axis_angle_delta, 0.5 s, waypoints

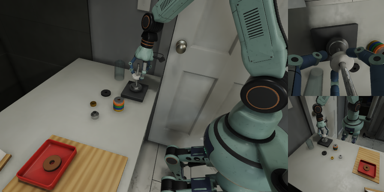R 417 -190 112, 9 12 -99, 58 80 15, 46, tips 0 -28 144, 30 14 145, -29 13 145. Base. Camera 282 487 521, 11 -78 -62, -96 -23 13

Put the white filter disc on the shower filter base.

position: 0.0 0.0 -2.2; rotation: 0.80 -0.59 0.00 12.9; gripper: 3.2; thumb: 0.0 0.0 0.0; index: -1.0 -0.2 -0.2; middle: 0.9 -0.1 -0.3
base: 0.0 0.0 0.0
